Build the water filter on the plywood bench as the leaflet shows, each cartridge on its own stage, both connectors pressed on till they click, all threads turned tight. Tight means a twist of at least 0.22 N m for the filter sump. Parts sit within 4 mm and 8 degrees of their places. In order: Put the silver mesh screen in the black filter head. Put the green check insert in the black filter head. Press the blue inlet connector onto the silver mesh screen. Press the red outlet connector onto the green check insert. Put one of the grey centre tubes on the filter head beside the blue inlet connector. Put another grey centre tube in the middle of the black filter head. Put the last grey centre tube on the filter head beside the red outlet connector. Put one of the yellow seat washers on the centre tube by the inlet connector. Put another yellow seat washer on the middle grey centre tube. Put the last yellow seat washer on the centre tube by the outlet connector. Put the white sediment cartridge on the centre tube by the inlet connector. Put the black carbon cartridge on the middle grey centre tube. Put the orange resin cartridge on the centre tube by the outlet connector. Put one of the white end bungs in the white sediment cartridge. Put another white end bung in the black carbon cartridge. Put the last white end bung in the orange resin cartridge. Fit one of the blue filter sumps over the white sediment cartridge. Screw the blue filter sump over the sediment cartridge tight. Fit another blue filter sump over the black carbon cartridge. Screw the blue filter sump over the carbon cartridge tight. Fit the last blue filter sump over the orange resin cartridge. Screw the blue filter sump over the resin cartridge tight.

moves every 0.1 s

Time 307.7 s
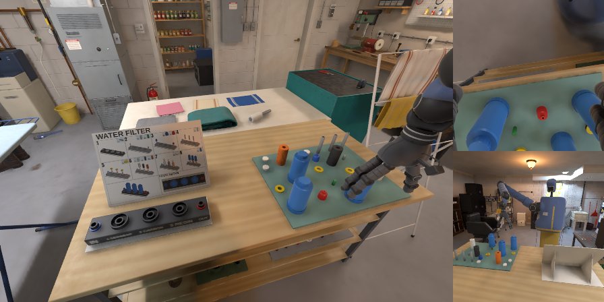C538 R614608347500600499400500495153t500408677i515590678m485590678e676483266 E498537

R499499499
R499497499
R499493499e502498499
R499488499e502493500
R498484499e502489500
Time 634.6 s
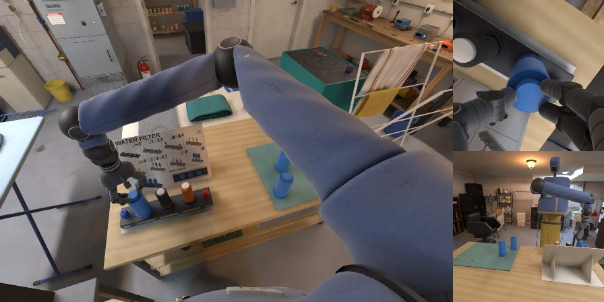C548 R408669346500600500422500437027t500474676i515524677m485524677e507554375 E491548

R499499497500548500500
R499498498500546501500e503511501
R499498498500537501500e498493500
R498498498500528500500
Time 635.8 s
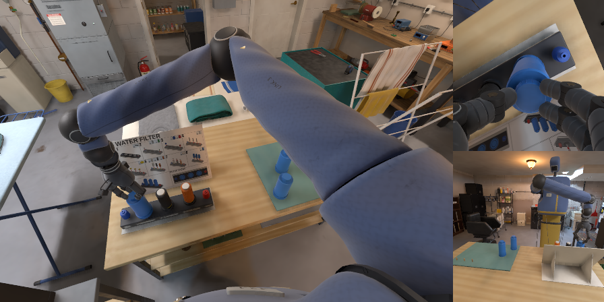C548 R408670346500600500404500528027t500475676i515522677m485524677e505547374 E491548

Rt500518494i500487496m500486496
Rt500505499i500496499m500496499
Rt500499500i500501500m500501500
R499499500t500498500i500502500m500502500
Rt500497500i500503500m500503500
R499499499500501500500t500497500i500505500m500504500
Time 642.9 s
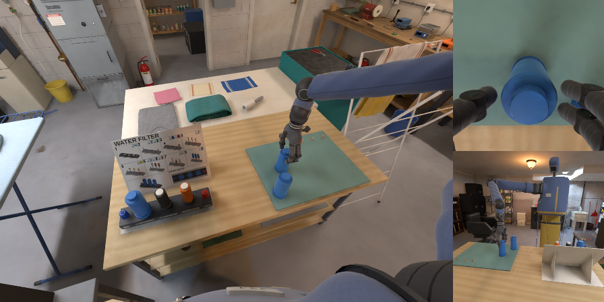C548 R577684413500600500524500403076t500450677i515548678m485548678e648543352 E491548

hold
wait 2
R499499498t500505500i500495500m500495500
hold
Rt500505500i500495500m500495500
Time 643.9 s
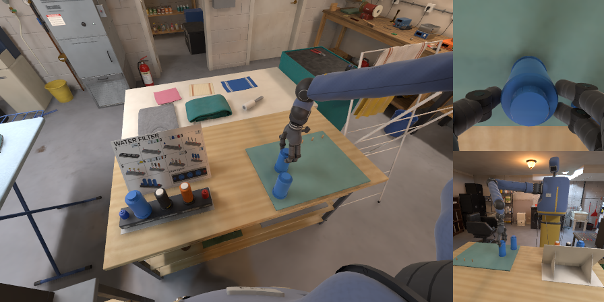C548 R577684413500600500524500403061t500457677i515541678m485541678e648543352 E491548

Rt500505499i500497500m500497500
Rt500517496i500489498m500489498
Rt500528493i500483496m500483496
R499494499t500529492i500479495m500480495
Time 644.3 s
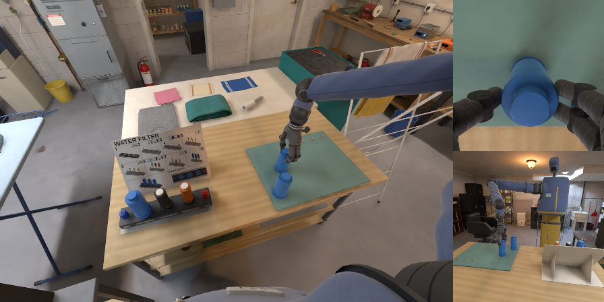C548 R577684413500600500524500403057t500460676i515539678m485539678e648543352 E491548

R499487499t500529492i500477495m500478495e499494500
R496478497500498500500e500490499
R490469494500496500500e499487499
R480464491500493500500
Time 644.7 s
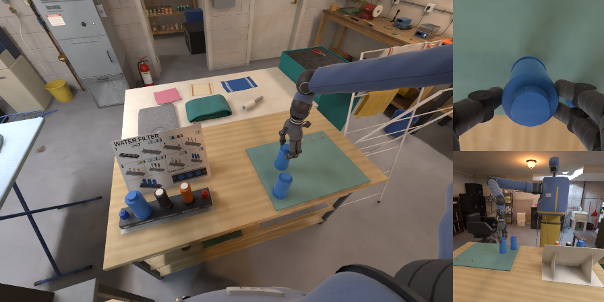C548 R575676412500600500527500404057t500460676i515539678m485539678e648538350 E491548

R467466485500489500500
R457471481499485499500
R452478479499483499500e478485516
R450482478500482500500e475487517
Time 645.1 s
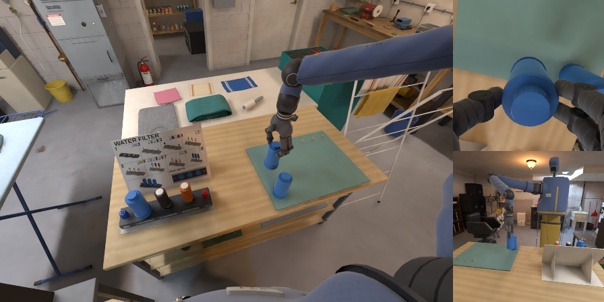C548 R556663404500600500550500413057t500460676i515539678m485539678e642531355 E491548

R451484477499482500500e475491517
R450484477499482500500e472492518
R450484477500483500500e469490518
R450484477500483500500e469489517
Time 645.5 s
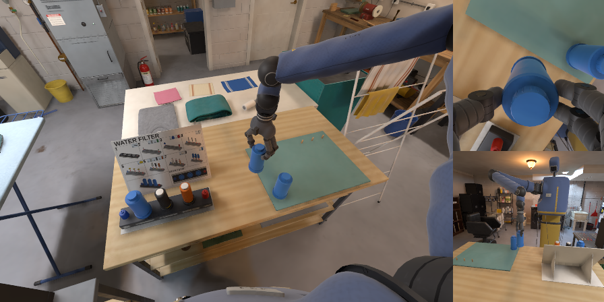C548 R534657394500600500571500430057t500460676i515539678m485539678e629526363 E491548

R450484477499482500500e466490517
R450485477499482500500e463490517
R451484478500483501500e464489514
R451484477500482501500e462489513
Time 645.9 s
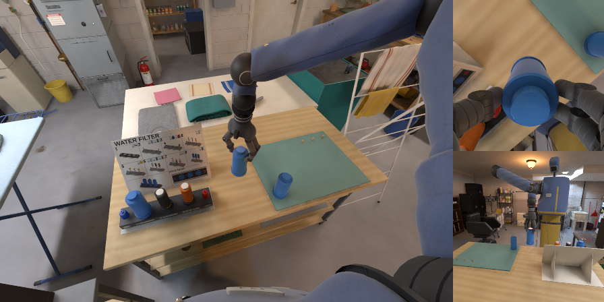C548 R513650384500600500588500452057t500460676i515539678m485539678e612520370 E491548

R451484477499482500500e461490513
R450484477499482500500e457492513
R451485477500483500500e457492511
R450485477500483501500e456489508
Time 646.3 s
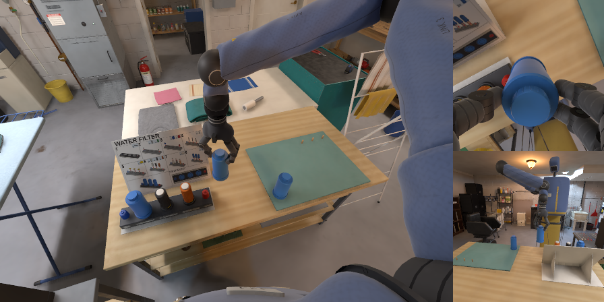C548 R492644374501600500597499478057t500460676i515539678m485539678e592515376 E491548

R450485477500482501500
R450484477500482500500
R450483477499482500500
R450484477499482500500e454490501
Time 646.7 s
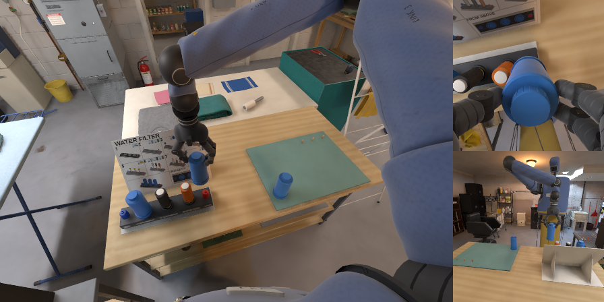C548 R470638365501600500600499506057t500460676i515539678m485539678e570509378 E491548

R450484476500482500500e453488499
R451485477500483501500e454491497
R451486477500483501500e454491495
R452491477500483500500
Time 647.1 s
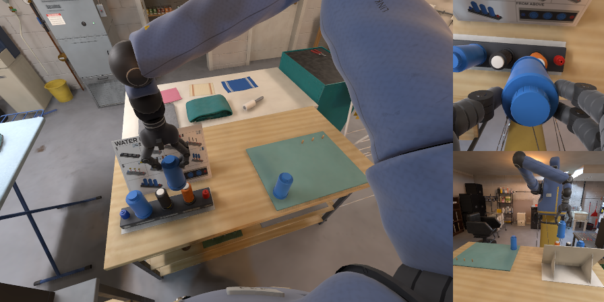C548 R449632355501600500595499532057t500460676i515539678m485539678e548504376 E491548

R454497479500484500500
R463507483500487501500
R476516489500491501500
R488518494500495501500
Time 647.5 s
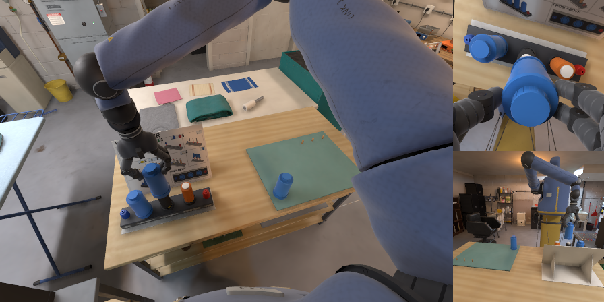C548 R436637349501600500588499548057t500460676i515539678m485539678e531506375 E491548

R496513496
R499506498
hold
hold
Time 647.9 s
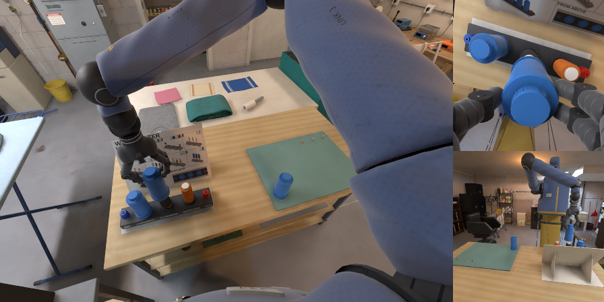C548 R435640348500600500587500549057t500460676i515539678m485539678e529509375 E491548

hold
R499499499
hold
hold
R500500499
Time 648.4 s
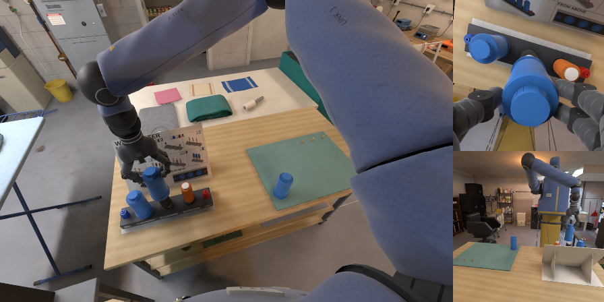C548 R435640348500600500587500549057t500460676i515539678m485539678e529509375 E491548

hold
R500499498
hold
hold
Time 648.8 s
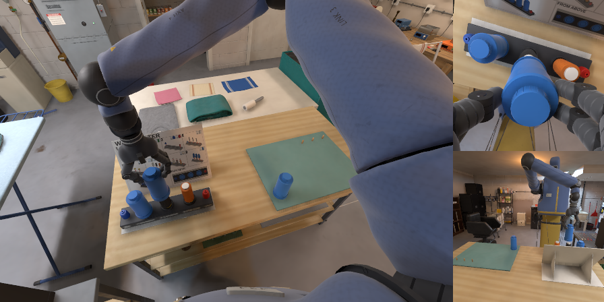C548 R435640348500600500587500549057t500460676i515539678m485539678e530509375 E491548

R496502503
R493506507500500499500
R492507509
R492509508501500499500
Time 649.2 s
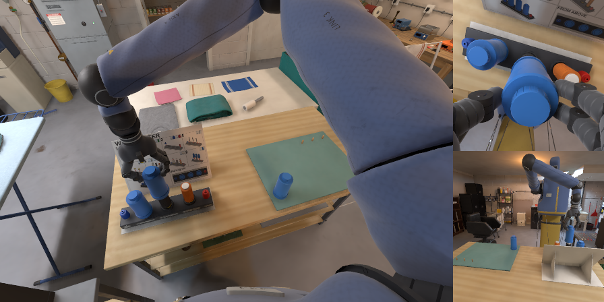C548 R433643352501600500587499549057t500460676i515539678m485539678e527511375 E491548

R495514504
R498519500e494512502
R500524499
R500528499
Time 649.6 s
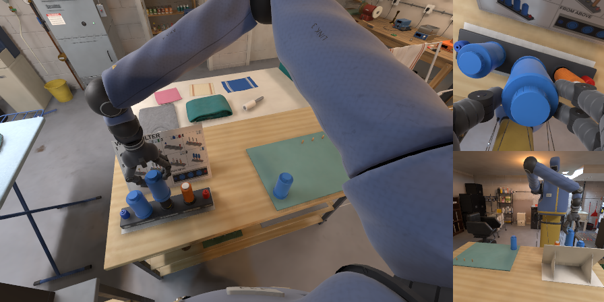C548 R432651353502600500587498549057t500460676i515539678m485539678e524516376 E491548

R499530498
R499530499
R499530498
R499527498
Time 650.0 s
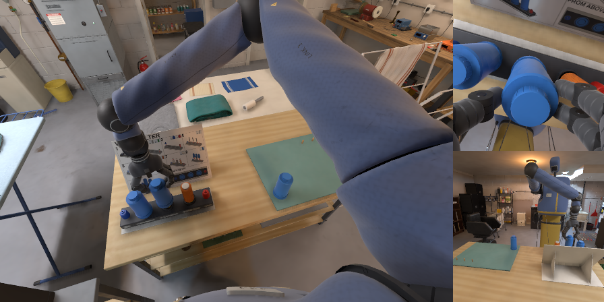C548 R432665353502600500587498549057t500460676i515539678m485539678e521526377 E491548

R500520498
R500513499
R499508499
R499506499
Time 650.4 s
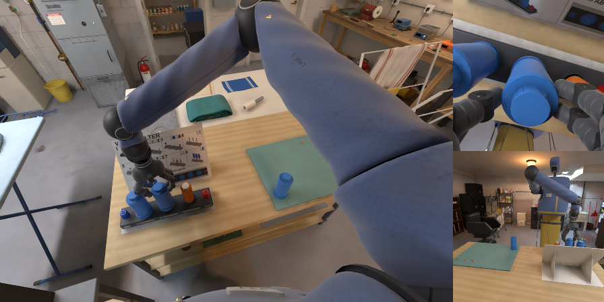C548 R432673353501600500587499549057t500460676i515539678m485539678e520531378 E491548

R499505499
R499504499
R500502499
R499500499t500527492i500476494m500477494
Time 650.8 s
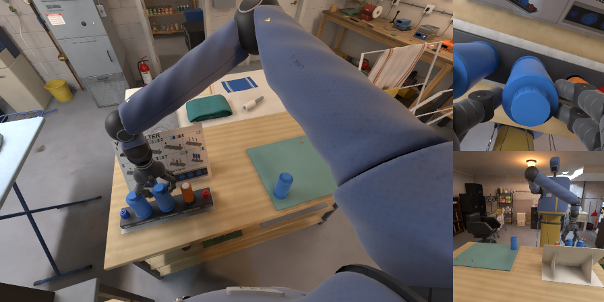C548 R432675353501600500587499549056t500461676i515539678m485539678e520533378 E491548

hold
hold
R499499499500506500500
R499499499500512501500
R499499499500519501500e507508503
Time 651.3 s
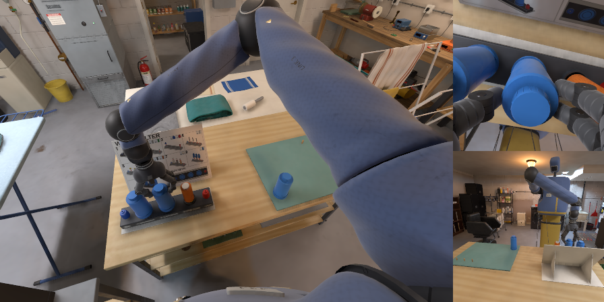C548 R432675353501600500591499541056t500461676i515539678m485539678e521534379 E491548

R499499499500526501500
R498499499500536500500
R498499499500545500500
R498499499500548501500e510521504
